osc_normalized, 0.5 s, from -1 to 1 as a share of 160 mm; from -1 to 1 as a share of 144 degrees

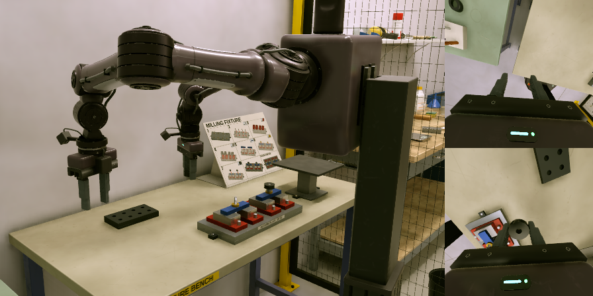R 552 -115 1025, 1 0 -100, 87 -50 0, 40. L 462 392 1108, 0 0 -100, 0 -100 0, 48. Base. Camera -318 1093 1500, 51 -83 -25, -85 -53 1

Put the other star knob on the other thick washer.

[-0.208, -0.051, 0.004, -0.001, 0.000, 0.373, 0.44, 0.000, 0.000, 0.000, 0.000, 0.000, 0.000, 0.13, 0.000, 0.000, 0.000]
